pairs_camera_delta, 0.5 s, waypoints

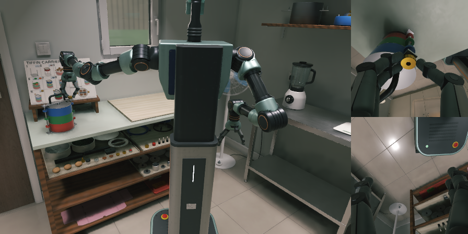R 328 152 1423, -3 93 38, -100 0 -7, 126, tips 0 -75 146, 12 74 147, -12 74 147. L -661 -135 1511, -3 97 23, 100 2 2, 22, tips 0 20 144, 12 -19 146, -12 -20 146. Base. Camera 1465, 3 -93 -38

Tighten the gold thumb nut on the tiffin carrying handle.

R: index index_x=+0 index_y=+0 index_z=+0 middle middle_x=+0 middle_y=+0 middle_z=+0 | L: position x=+0 y=+2 z=-2 rotation rx=-1.1 ry=+38.6 rz=+16.0 grip=-20 thumb thumb_x=+0 thumb_y=-23 thumb_z=-9 index index_x=+0 index_y=+20 index_z=-7 middle middle_x=+0 middle_y=+20 middle_z=-7 | base forward=+0 left=+0 turn_left=+0.0
